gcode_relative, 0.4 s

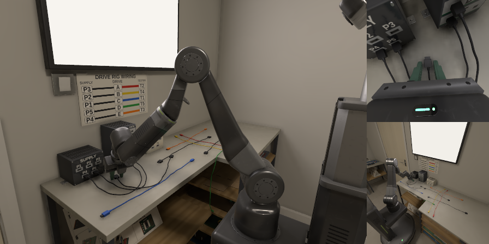R 602 174 15, 47 -17 -87, -34 -94 0, 29. Base. Camera -85 652 459, 56 -79 -25, -81 -59 2

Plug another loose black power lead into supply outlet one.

G91 G1 X0.5 Y0.9 Z1.9 A0.0 B0.0 C0.0 S0.0
